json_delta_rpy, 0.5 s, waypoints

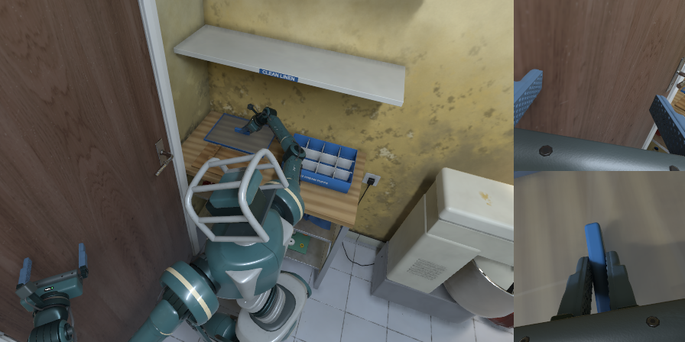R 581 -602 34, 64 23 -73, 34 -94 0, 16. L 326 395 344, 90 -44 -7, -44 -90 -5, 110. Base. Camera -267 358 1066, 42 -55 -73, -76 -65 5

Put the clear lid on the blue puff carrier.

{"right": {"position": {"x": -8.8, "y": 5.6, "z": 82.9}, "rotation": {"roll": 0.0, "pitch": 0.0, "yaw": -0.1}, "grip": 0.00}}
